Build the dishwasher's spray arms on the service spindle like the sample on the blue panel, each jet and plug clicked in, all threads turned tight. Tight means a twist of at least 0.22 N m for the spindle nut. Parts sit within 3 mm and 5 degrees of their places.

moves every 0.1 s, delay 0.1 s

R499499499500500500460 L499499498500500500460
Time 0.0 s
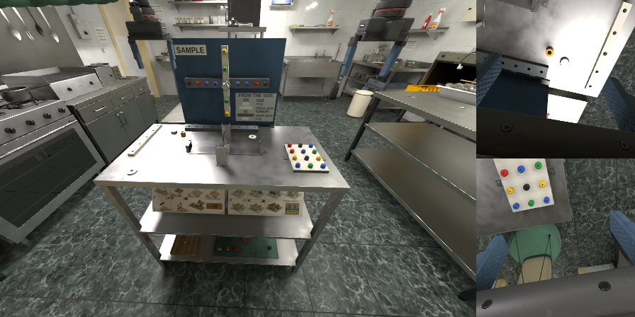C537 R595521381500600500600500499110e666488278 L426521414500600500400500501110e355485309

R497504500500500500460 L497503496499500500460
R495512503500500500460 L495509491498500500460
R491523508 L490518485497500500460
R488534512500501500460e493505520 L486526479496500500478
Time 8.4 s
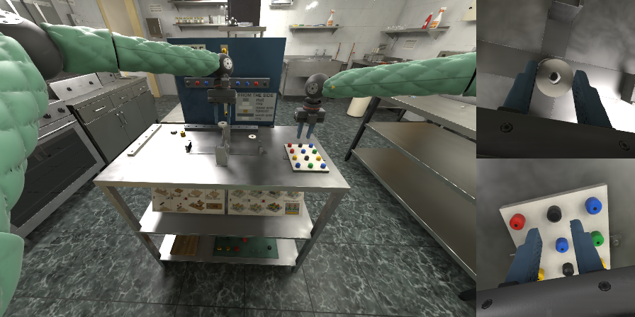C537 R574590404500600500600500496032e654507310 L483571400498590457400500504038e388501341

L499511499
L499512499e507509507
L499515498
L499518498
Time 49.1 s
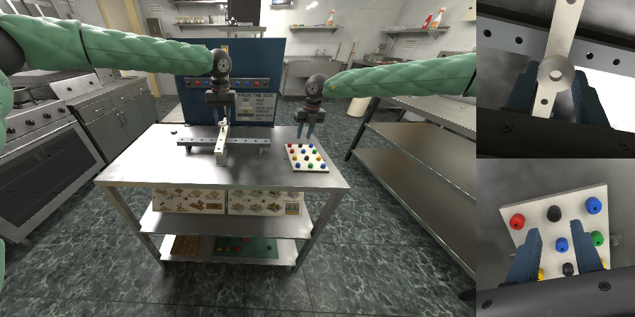C537 R574590404500600500600500496032e654507310 L483571402500600500400500504036e377498334

L499509500
L499509499
L499508499
L499508499
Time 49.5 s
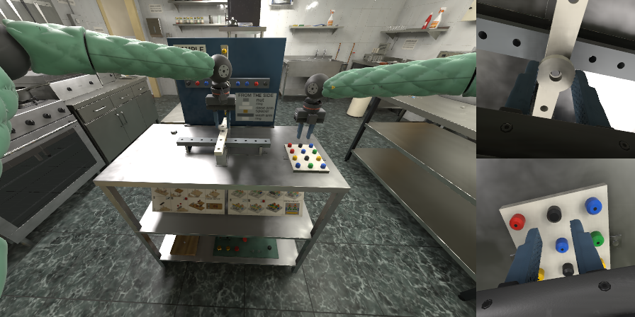C537 R574590404500600500600500496032e654507310 L483576402500600500400500504036e377500335

L499507499
L499506499
L499504499
L499502499
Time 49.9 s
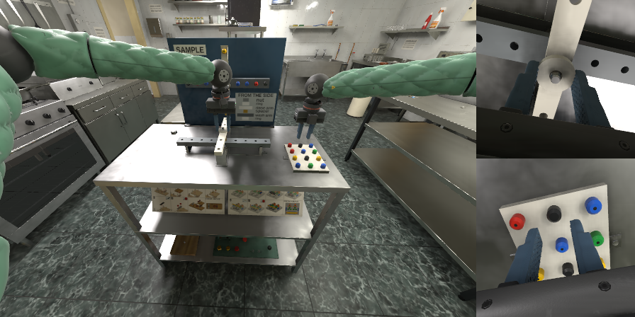C537 R574590404500600500600500496032e654507310 L483579402500600500400500504036e377502336

L499500499
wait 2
L499499499500500500517
L499498499e505501503
hold
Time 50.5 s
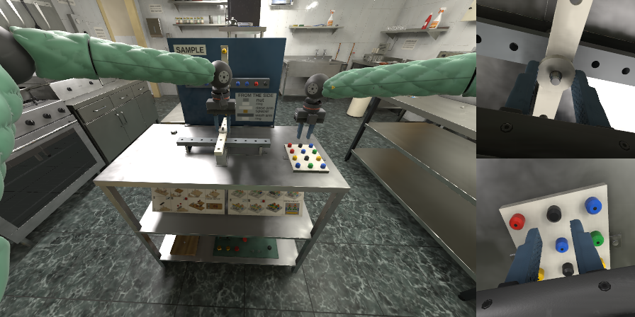C537 R574590405500600500600500496032e654507310 L483579402500600500400500504036e377503336

hold
L499497499
L499494499
L498488499
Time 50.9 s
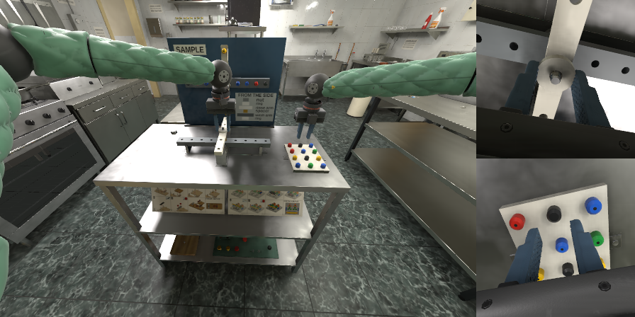C537 R574590404500600500600500496032e654507310 L483579402500600500400500504042e377501336

L495481501500499499500
L488479505500498499500
L480482510500497500500
L469489516500497500500e493503497
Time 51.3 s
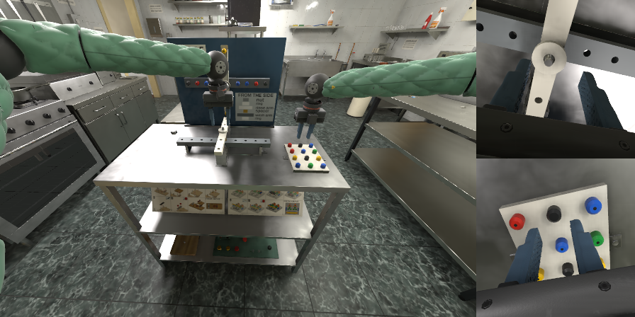C537 R574590404500600500600500496032e654507310 L480572404500600500400500502053e375500334

L461495521500496500500e490506497
L456503524501496500500e487512498
L454508525501496500500e488516500
L454511524500496500500e489517501
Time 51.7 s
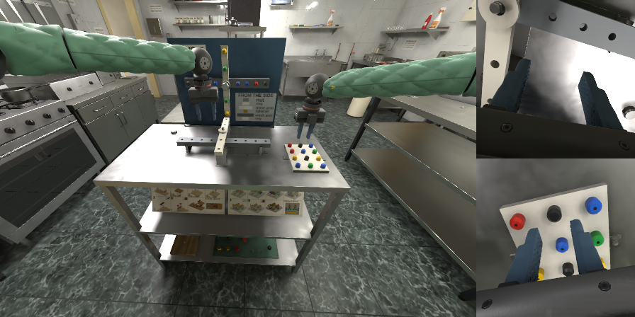C537 R574590405500600500600500496032e654507310 L463572414501600500400501497053e368501331

L455513524500496500500e491517502
L455514525500496501500e493518503
L456515524500495501500e495519504
L455516525501495500500e496518505
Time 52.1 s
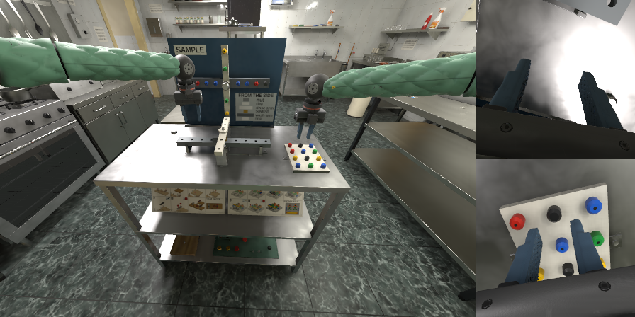C537 R574590404500600500600500496032e655507310 L444578425500600499400500490053e362507329

L455516525501496500500e497518505
L456517524501496500500e499519507
L457518523500496500500e501519508
L460517522500496500500
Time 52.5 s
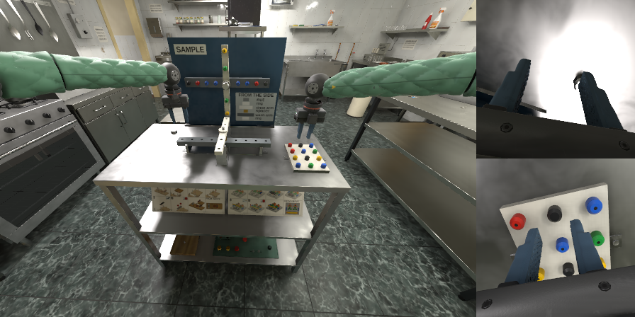C537 R574589404500600500600500496032e655507310 L425586436501600500401501484053e358513328

L465516519501496501500
L475513513501497501500
L485509507
L494504503
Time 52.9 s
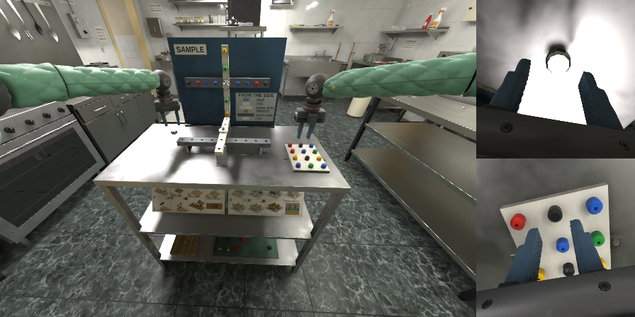C537 R574590404500600500600500496032e655507309 L412593444500600500402500479053e357519329

hold
hold
hold
hold
hold
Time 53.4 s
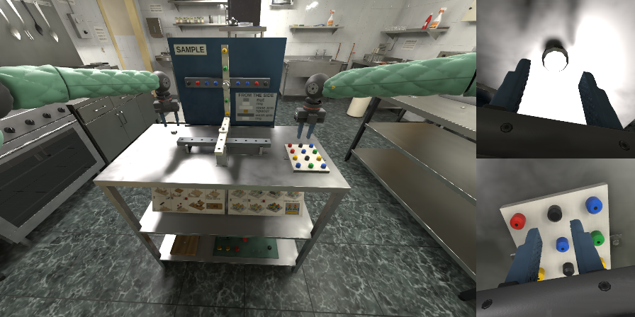C537 R574590404500600500600500496032e655507309 L411594445500600500402500479053e357520330

hold
hold
L501498499
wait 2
L500498498500499500500
L499503498
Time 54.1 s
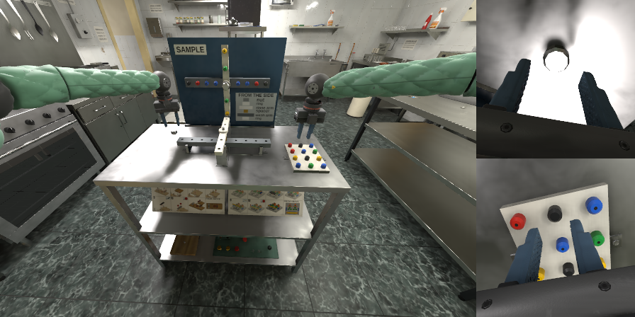C537 R574590404500600500600500496032e655507309 L411594445500600500402500479053e357520330

L499510499e508508509
L500517499e508510509
L500520498e507513509
L500518498e507513509
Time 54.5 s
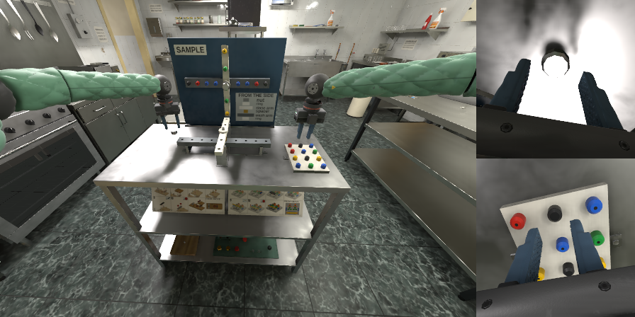C537 R574590404500600500600500496032e655507310 L411598445500600500402500478053e357522330

L500512499
L500506499
hold
hold
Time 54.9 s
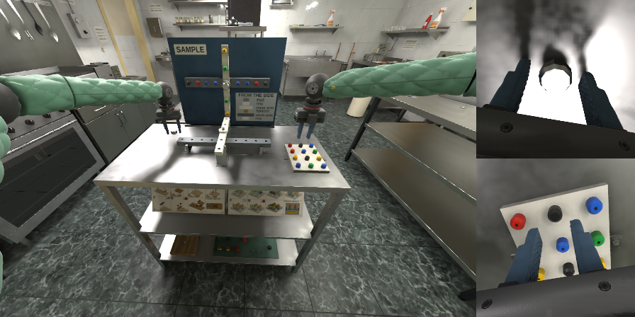C537 R574590404500600500600500496032e655507309 L411605444500600500402500478053e357524331

L500499499500500500460
L500499499500500500460
L500499499500500500460
L500498499500500500466
L500497498
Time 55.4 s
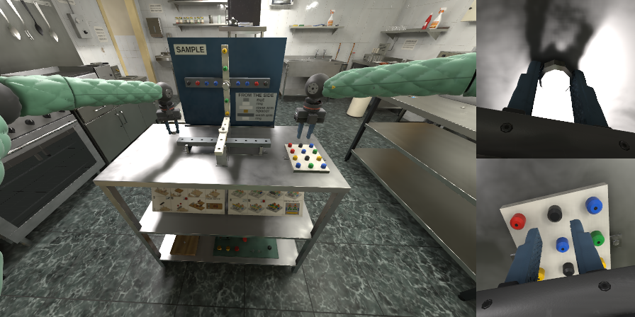C537 R574590404500600500600500496032e655507309 L411605445500600500402500478033e357524331

L502491497
L505483496500501500500
L515478490500502500500
L526475484500503500500e509490504
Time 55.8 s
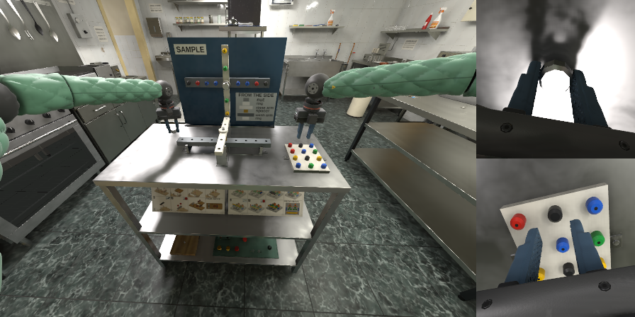C537 R574590404500600500600500496032e655507309 L412602444500600500402500479033e357523330

L534474479500504500500e510488504
L539475476500504500500e511489505
L540478476500504500500e512491506
L542479475500504500500e513490506
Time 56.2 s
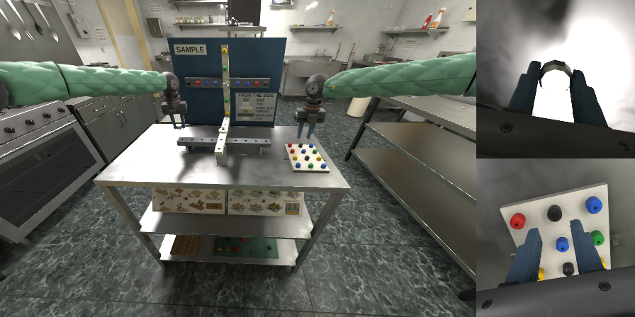C537 R574590404500600500600500496032e655507310 L425592436500600500401500484033e358516329

L542480475500504499500e514491507
L542480474499505499500e516490508
L542480474499505500500
L542481474500504500500
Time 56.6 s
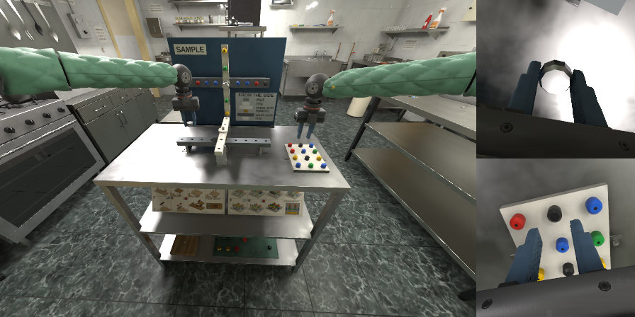C537 R574589404500600500600500496032e655507310 L444584425500600500400500490033e361510329

L543482474500504500500e519492510
L542482474500504500500e521490510
L542482474500504499500e522490510
L541484475500504499500e523492511
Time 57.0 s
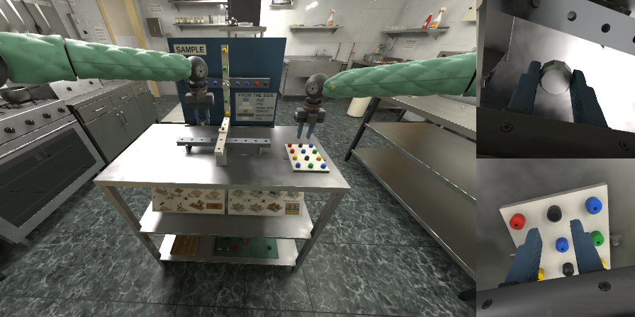C537 R574590404500600500600500496032e655507310 L462576414499600500400500497033e367504331

L537486477500504500500e522494511
L533488479500504500500e521496511
L525493484e517499510
L516498489499501499500e513502509
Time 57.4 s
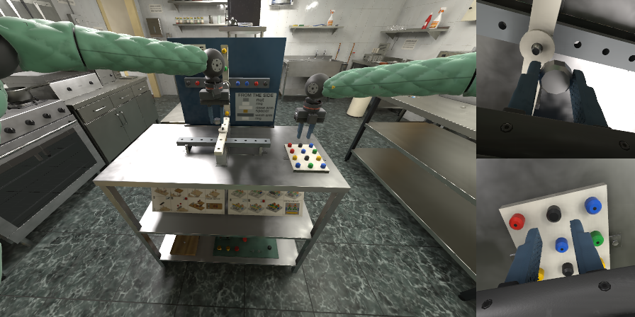C537 R574590405500600500600500496032e654507310 L479571404500600501400500503033e374499333

L506500494499501499500
hold
hold
hold
